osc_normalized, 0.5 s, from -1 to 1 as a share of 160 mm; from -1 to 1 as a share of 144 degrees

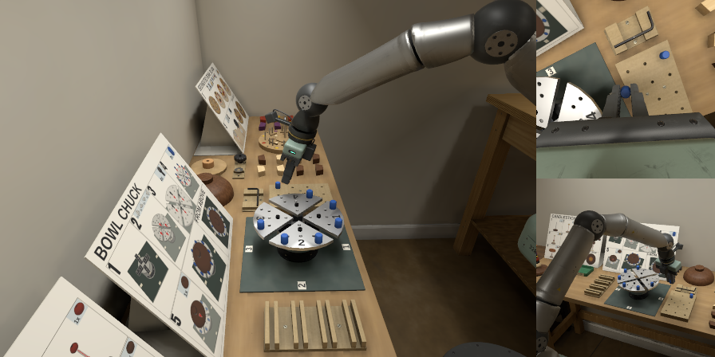R 672 -244 109, 25 -9 -96, -33 -94 0, 15. Base. Camera 715 541 556, 1 -87 -50, -100 0 -2

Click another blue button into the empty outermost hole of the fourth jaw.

[0.094, 0.430, 0.076, 0.000, 0.002, 0.034, 1.00, 0.000, 0.000, 0.000]
